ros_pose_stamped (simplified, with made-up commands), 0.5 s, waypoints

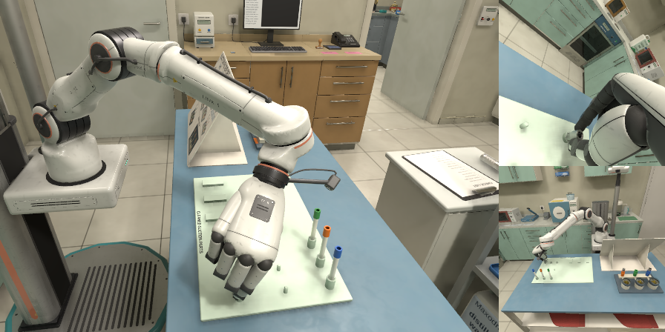R 504 -548 47, -28 3 -96, -34 -94 7, 2, tips 22 48 176, 23 81 178, 9 61 101, -14 57 90, -30 56 81. Base. Camera 440 -939 541, 15 84 -52, 99 -16 4
pose: {position: {x: 0.5040, y: -0.5480, z: 0.0473}, orientation: {x: 0.974, y: -0.176, z: -0.140, w: 0.009}}
gripper: {position: 0.0019}
thumb: {thumb_x: 0.0217, thumb_y: 0.0480, thumb_z: 0.1762}
index: {index_x: 0.0229, index_y: 0.0814, index_z: 0.1780}
middle: {middle_x: 0.0092, middle_y: 0.0609, middle_z: 0.1007}
ring: {ring_x: -0.0142, ring_y: 0.0567, ring_z: 0.0898}
little: {little_x: -0.0299, little_y: 0.0559, little_z: 0.0806}
base: {forward: 0.0000, left: 0.0000, turn_left: 0.000}

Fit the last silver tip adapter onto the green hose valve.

pose: {position: {x: 0.5046, y: -0.5480, z: 0.0776}, orientation: {x: 0.974, y: -0.176, z: -0.139, w: 0.009}}
gripper: {position: 0.0000}
thumb: {thumb_x: 0.0226, thumb_y: 0.0599, thumb_z: 0.1728}
index: {index_x: 0.0245, index_y: 0.0707, index_z: 0.1746}
middle: {middle_x: 0.0092, middle_y: 0.0615, middle_z: 0.0937}
ring: {ring_x: -0.0141, ring_y: 0.0578, ring_z: 0.0832}
little: {little_x: -0.0298, little_y: 0.0575, little_z: 0.0752}
base: {forward: 0.0000, left: -0.0001, turn_left: 0.000}
